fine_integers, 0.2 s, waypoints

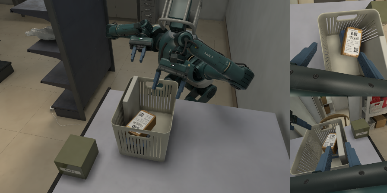R 405 140 1037, 66 66 -36, 71 -71 -1, 32. L 417 393 1022, 50 23 -83, 41 -91 0, 97. Camera 827 903 1567, -39 -64 -66, -85 53 -1
40542,14044,103699,-21126,-8660,-14445,3162,41724,39268,102194,-28300,-6096,-8524,9695

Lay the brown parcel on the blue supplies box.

39644,12681,104786,-21149,-8665,-14425,3162,41751,39252,102194,-28299,-6095,-8530,9695
